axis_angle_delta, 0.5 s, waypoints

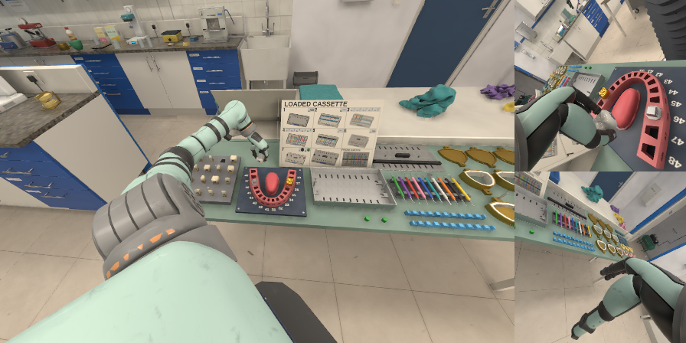R 439 -224 1041, 0 0 -100, 100 0 0, 81, tips 13 -10 103, 18 89 104, 3 90 105. L 412 507 907, 1 0 -100, -40 92 0, 15, tips 13 -20 104, 13 -57 105, 5 -38 53. Base. Head 52 45. Camera 79 66 1429, 39 55 -74, 78 -62 -5

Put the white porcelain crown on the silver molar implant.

right position: 0.0 0.0 0.0; rotation: 0.99 0.11 0.00 0.1
left position: -4.7 -1.8 -1.3; rotation: -0.01 0.02 -1.00 32.8; gripper: 0.0; thumb: 0.1 -1.3 -0.3; index: 0.2 1.3 -0.4; middle: 0.0 0.0 0.0
base: 0.0 0.0 0.0
head: -0.1 0.0
